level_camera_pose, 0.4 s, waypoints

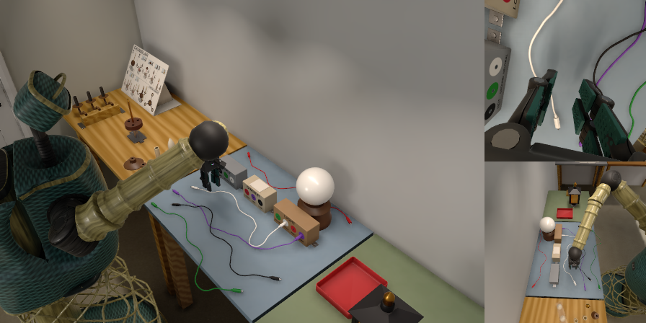R -201 1238 1479, 0 100 0, -76 0 -65, 34. Camera 1335, -3 61 79, 100 6 0
R450809620500600500424500435034

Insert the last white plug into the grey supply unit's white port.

R436814634500600501447501415034
